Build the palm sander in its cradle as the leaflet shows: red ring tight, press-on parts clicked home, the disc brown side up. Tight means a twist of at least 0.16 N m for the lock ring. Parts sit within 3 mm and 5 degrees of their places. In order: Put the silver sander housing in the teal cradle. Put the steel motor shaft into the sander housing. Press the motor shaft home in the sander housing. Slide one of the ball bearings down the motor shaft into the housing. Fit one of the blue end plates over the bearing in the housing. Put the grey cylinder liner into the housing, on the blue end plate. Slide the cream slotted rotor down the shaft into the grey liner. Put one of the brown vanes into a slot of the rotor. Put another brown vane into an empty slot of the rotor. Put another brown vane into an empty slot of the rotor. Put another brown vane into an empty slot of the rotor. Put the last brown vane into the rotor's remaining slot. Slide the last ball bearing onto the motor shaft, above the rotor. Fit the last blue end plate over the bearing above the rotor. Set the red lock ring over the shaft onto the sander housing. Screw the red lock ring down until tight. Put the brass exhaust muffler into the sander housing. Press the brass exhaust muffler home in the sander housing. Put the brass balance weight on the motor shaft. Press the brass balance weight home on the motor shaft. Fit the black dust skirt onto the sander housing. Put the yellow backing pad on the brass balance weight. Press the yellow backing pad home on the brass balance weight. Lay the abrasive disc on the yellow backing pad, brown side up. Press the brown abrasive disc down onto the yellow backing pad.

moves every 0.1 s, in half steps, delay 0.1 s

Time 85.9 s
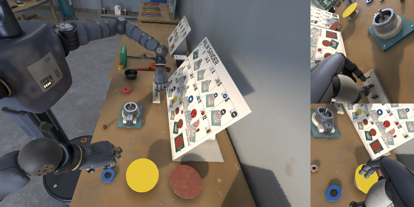C545 R471627307500600500578500562060t515509624i524584626m506584625r490540566l478539559e388587246 L516649430500600500499500600002t515466624i515440626m507456574r490460566l479461560e457586500

hold
L501514496
L503530493502500500500
L503534495
L502528500
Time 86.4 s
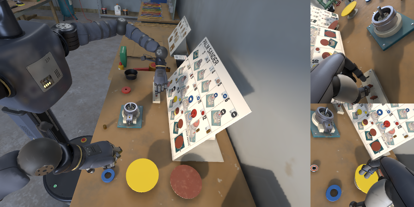C545 R471627307500600500578500562060t515509624i524584626m506584625r490540566l478539559e388587246 L516654429500600500499500600002t515466624i515440626m507456574r490460566l479461560e459587499

L500516502
hold
hold
hold
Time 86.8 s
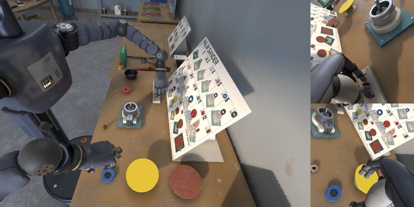C545 R471627307500600500578500562060t515509624i524584626m506584625r490540566l478539559e388587246 L516656429500600500499500600002t515466624i515440626m507456574r490460566l479461560e459588499

Lt500495500i501507500
hold
Lt500495500i501509499
Lt500495500
